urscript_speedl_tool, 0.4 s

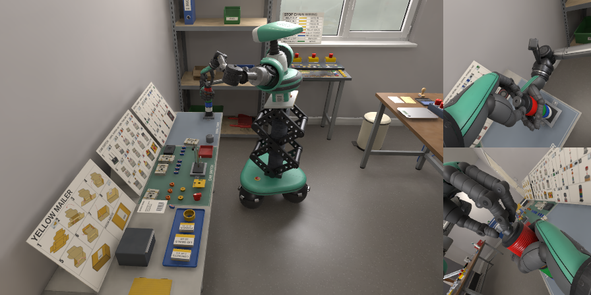R -71 750 1816, 75 4 -66, -66 -2 -75, 0, tips 16 38 120, 21 50 122, 4 44 120, -12 46 119, -27 61 108. L -100 682 1850, 1 100 0, 87 -1 -50, 22, tips 16 -28 123, 23 -63 124, 6 -68 125, -10 -43 56, -22 -42 51. Base. Camera 942, -1 55 84, 100 1 0

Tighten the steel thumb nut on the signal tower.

speedl(in_tool([0.000, 0.000, 0.000, 0.00, 0.00, 0.00]), a=5) # right
rq_move(255) # right
set_thumb([-0.001, -0.001, 0.003]) # right
set_index([0.000, 0.000, 0.000]) # right
set_middle([0.000, 0.000, 0.000]) # right
set_ring([0.000, 0.000, 0.000]) # right
set_little([0.003, -0.003, -0.002]) # right
speedl(in_tool([0.001, -0.001, -0.003, 0.01, 0.00, -1.35]), a=5) # left
rq_move(191) # left
set_thumb([-0.002, -0.002, 0.005]) # left
set_index([0.002, -0.023, 0.008]) # left
set_middle([0.000, -0.004, 0.003]) # left
set_ring([0.000, 0.008, 0.026]) # left
set_little([0.001, 0.007, 0.022]) # left
set_base([0.000, 0.000, 0.000])
